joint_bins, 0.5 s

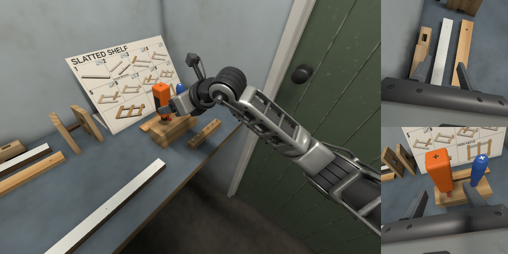R joints 50 20 -47 107 -139 68 16, 528 24 181, 58 58 -57, 71 -71 0, 74. L joints 25 71 1 52 -85 93 -79, 411 601 115, 40 -42 -82, -72 -69 0, 55. Torso joints 377. Base. Camera 123 -5 457, 74 -5 -68, -6 -100 0

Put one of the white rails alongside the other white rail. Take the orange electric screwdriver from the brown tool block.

128 128 128 128 128 128 128 172 130 115 119 112 122 115 112 128 128 128 128 128
